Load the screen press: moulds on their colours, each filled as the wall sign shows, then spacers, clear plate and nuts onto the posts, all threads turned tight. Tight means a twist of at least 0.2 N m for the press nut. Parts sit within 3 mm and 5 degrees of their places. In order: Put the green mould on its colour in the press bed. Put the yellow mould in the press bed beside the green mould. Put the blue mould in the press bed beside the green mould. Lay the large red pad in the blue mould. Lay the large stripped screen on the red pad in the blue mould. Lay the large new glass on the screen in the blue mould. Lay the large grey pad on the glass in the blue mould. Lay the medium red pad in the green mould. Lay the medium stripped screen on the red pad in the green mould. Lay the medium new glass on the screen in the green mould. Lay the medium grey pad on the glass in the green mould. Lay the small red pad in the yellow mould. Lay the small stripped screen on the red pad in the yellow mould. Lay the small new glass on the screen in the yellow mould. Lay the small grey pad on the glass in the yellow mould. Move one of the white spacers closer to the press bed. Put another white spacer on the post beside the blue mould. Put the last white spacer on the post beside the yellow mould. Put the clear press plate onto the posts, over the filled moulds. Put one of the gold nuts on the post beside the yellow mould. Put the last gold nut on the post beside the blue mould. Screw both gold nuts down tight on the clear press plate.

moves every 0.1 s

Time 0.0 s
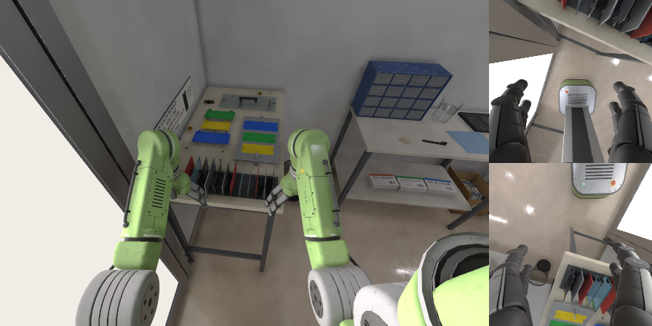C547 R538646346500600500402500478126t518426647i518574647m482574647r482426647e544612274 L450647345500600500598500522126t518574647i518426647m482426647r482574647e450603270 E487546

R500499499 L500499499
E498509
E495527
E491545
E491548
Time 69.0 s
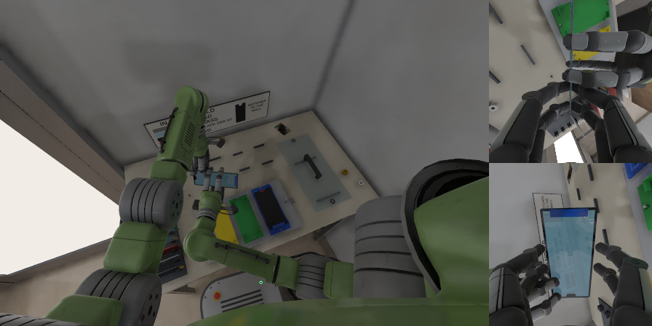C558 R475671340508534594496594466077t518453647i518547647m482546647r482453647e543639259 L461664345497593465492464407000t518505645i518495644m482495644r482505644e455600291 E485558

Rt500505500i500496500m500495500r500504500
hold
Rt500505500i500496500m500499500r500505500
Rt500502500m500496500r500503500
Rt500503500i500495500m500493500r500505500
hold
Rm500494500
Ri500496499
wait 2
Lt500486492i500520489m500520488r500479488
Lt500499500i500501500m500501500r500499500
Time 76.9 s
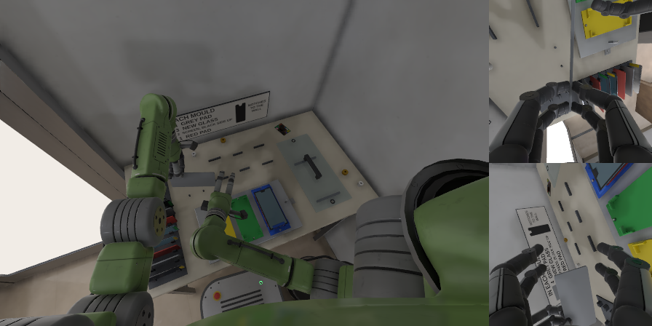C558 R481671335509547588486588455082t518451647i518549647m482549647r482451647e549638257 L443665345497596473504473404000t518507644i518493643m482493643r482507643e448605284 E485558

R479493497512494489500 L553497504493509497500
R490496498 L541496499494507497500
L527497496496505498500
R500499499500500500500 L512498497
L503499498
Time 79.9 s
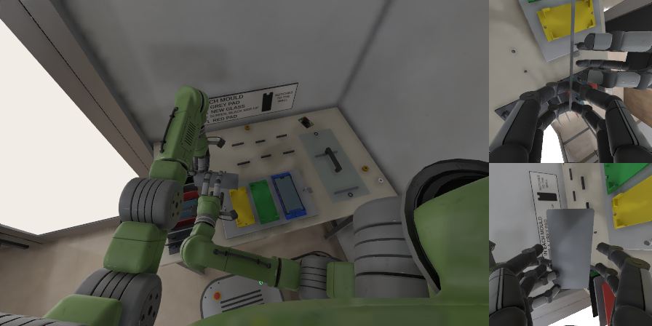C558 R475669335508536593497593464082t518451647i518549647m482549647r482451647e544639258 L461664345497593464492464407000t518507644i518493643m482493643r482507643e455600290 E485558

R500504509501500501500
R501504510t500502500i500498500m500499500r500501500
R501503507t500504500i500495500m500495500r500504500
R500501504t500501500i500499500m500499500r500501500
Rt500502500i500496500m500496500r500503500
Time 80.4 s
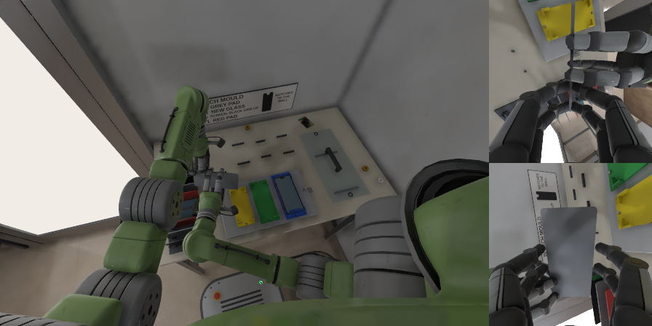C558 R475671339508535593496594465077t518453647i518546647m482546647r482453647e544639259 L461664345497593464492464407000t518507644i518493643m482493643r482507643e455600290 E485558

Rt500499500i500501500m500501500r500499500
Rt500501500i500498500m500498500r500502500
Rt500504500i500495500m500495500r500504500
R501500499i500495500m500495500
Rt500504500i500496500m500500499r500504500
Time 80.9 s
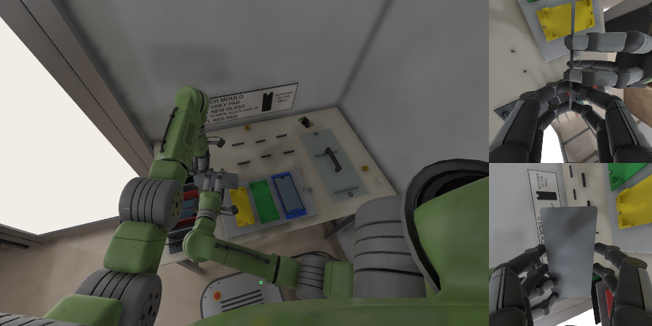C558 R476671340508535593496594465072t518456647i518543647m482544647r482456647e544639259 L461663345497593464492464407000t518507644i518493643m482493643r482507643e456600291 E485558

Rt500502500m500497500
R500499499t500503500i500495500m500494500r500505500
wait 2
Rm500495500
hold
R499499498r500505499
hold
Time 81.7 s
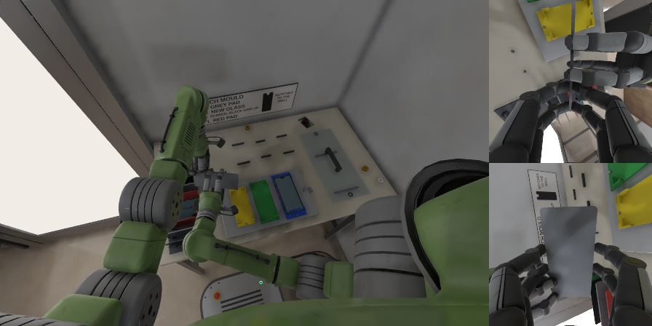C558 R475671339508535593496594465071t518456647i518543647m482543647r482456647e544639259 L461664345497593464492464407000t518507644i518493643m482493643r482507643e455600291 E485558

hold
R500499499
hold
Lt500482490i500527484m500527484r500473484
Lt500494497i500510496m500510496r500490496
Lt500501500i500499500m500499500r500500501
Lt500501500r500501500
Lt500501499i500499499m500499499r500501499
hold
Lt500501500i500499500m500499500r500501499
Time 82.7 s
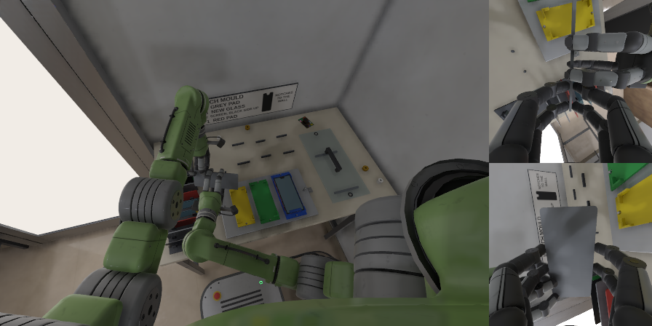C558 R475671339508535593496594465071t518456647i518543647m482543647r482457647e543639259 L461664345497593464492464407003t518510644i518491643m482491643r482510644e455600291 E485558

L500495500t500507501i500492501m500493501r500507501
R501500499 L500490502t500509502i500491502m500491502r500510502
R507501500498501503500 L497485503501499500500i500492502m500492502
R515503503494503507500 L492484502502498501500t500500502i500499502m500499502r500501502
R530506506487506513500 L481492496505495501500t500498500i500502500m500503500r500497500
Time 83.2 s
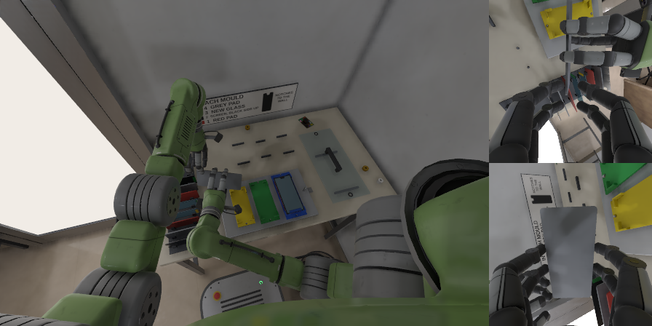C558 R480672341508542591488591459071t518456647i518543647m482543647r482457646e546639258 L459658347497594467494467406018t518517646i518483646m482483646r482518646e455597291 E485558

R544509508481510519500 L468504487508493502500t500488495i500518493m500518493r500481493
R552511507478514522500 L459515480510491502500t500498501i500501501m500501501r500498501e482524463
R555511506477516522500 L456521478511490502500t500492497i500510496m500510496r500489496e483527459
R555511504477518521500 L456526478512489501500t500504503i500493504m500493504r500507504e485530460
R555511503476520520500 L457530479512489501500
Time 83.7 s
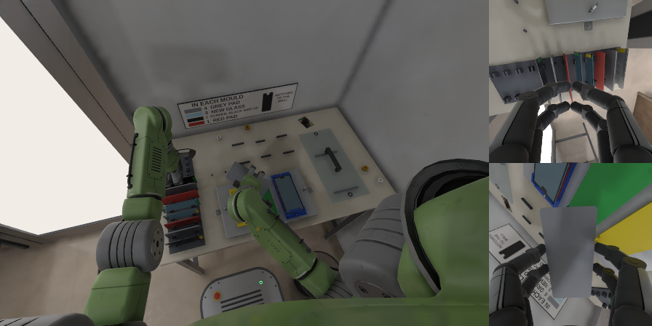C558 R508679344506577563444555438071t518456647i518543647m482543647r482457646e556636248 L437668338499599486512486402005t518511645i518490645m482490645r482510645e446609273 E485558

R554510501476522517500 L463534483511489501500m500493503r500507503
R553510500475524515500 L471536486510490501500i500497501
R552512499475525512500 L482530490507492501500t500501500
R551513498475525510500 L491520494505495500500
R547515496476525508500 L497510498503498500500
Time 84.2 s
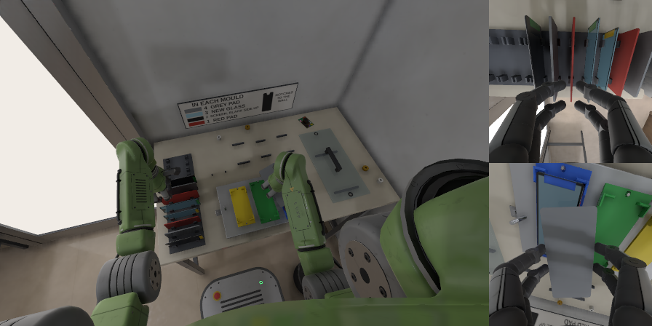C558 R535686343501598522411511456071t518456647i518543647m482543647r482457646e546635252 L426683333500600499526499403013t518515647i518485647m482485647r482514647e444622259 E485558

R540517496478523506500
R528520496483517503500
R516521497489510500500
R506517497495505499500
R502510499
